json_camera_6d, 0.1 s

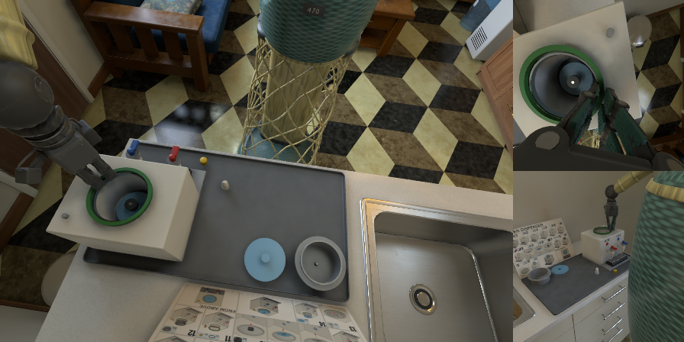R -335 9 522, -6 46 88, -76 -60 26, 11. Base. Camera 708, 6 -46 -88
{"arm": {"position": [-0.335, 0.009, 0.522], "rotation": [-0.647, 0.655, -0.389, -0.760, -0.596, 0.261], "gripper": 0.011}, "base": [0.000, 0.000, 0.000]}

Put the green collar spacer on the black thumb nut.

{"arm": {"position": [-0.335, 0.011, 0.526], "rotation": [-0.647, 0.656, -0.389, -0.760, -0.595, 0.261], "gripper": 0.026}, "base": [0.000, 0.000, 0.000]}
